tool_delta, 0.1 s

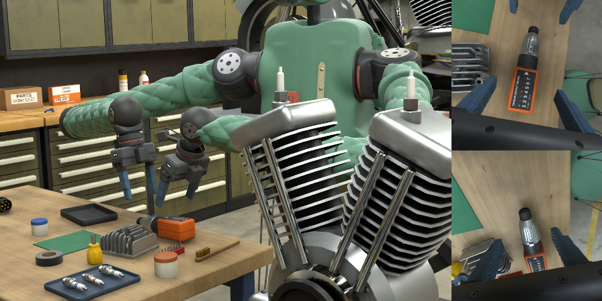R -232 417 1729, 15 98 -15, 69 0 73, 72. L -136 411 1637, -32 89 32, 72 0 70, 88. Camera 517, -1 18 98, 100 3 0

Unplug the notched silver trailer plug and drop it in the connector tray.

R497502502501500503500 L499501504501500499500
